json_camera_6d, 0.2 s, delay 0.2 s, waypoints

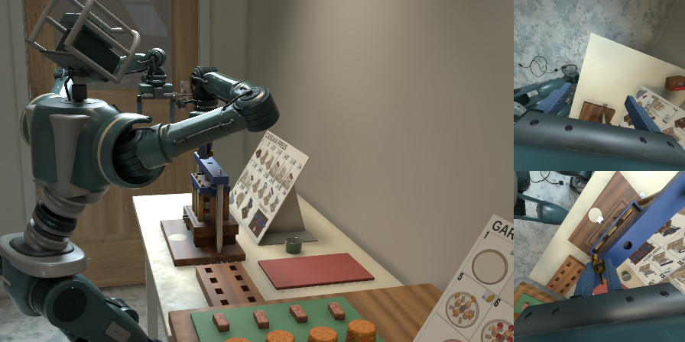R -142 -48 1620, -2 97 26, 35 -23 91, 20. L -343 -176 2003, -3 97 25, 93 -7 36, 98. Base. Camera 658, 3 -97 -26
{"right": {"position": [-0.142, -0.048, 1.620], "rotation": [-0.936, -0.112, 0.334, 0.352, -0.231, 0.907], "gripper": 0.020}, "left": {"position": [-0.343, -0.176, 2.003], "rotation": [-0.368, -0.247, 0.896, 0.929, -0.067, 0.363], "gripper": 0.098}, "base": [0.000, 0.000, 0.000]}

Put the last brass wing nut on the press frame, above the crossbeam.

{"right": {"position": [-0.142, -0.048, 1.620], "rotation": [-0.936, -0.112, 0.334, 0.352, -0.230, 0.908], "gripper": 0.011}, "left": {"position": [-0.344, -0.176, 2.003], "rotation": [-0.368, -0.248, 0.896, 0.930, -0.075, 0.361], "gripper": 0.098}, "base": [0.043, 0.033, -0.233]}
